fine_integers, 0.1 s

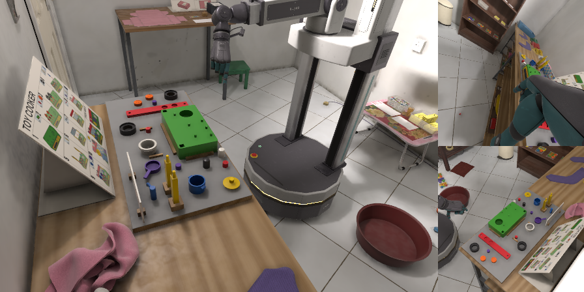R 592 -18 955, 1 -1 -100, 56 83 0, 65, tips 15 -10 122, 16 103 119, 6 37 87, -9 32 78, -18 32 70. Base. Camera 1295 869 1473, -49 -62 -61, -81 59 4
59250,-1849,95493,9114,29977,-99,6507,1503,-1004,12211,1562,10323,11859,605,3683,8702,-864,3178,7825,-1821,3240,7025,0,0,0

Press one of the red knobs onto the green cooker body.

59255,-1865,95309,9115,29980,-100,6494,1486,-1040,12136,1531,10327,11819,609,3675,8674,-867,3168,7766,-1747,3264,7071,-16,-15,0
